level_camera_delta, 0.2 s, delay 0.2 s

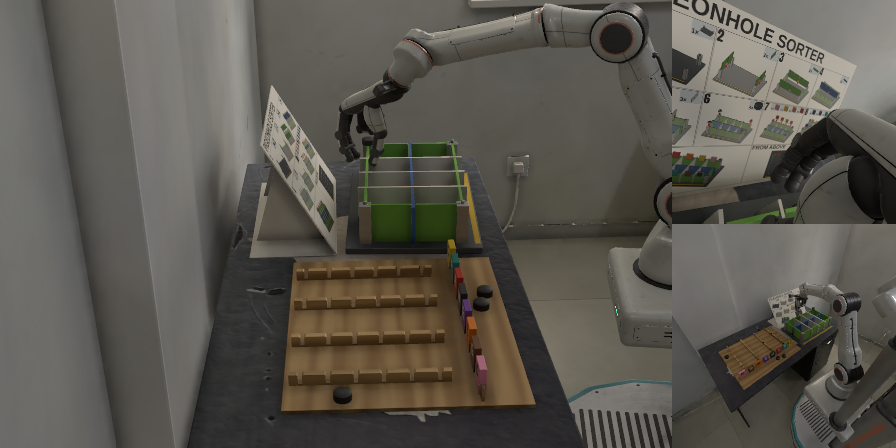R 37 779 1980, -1 100 1, -76 -1 65, 37, tips 21 37 176, 33 96 178, 9 96 178, -14 57 93, -31 55 85. Base. Camera 941, -1 43 90, 100 3 0

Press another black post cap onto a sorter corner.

R492499399499489500500t500500500i500500500m500500500r500500500l500500500 B500500500
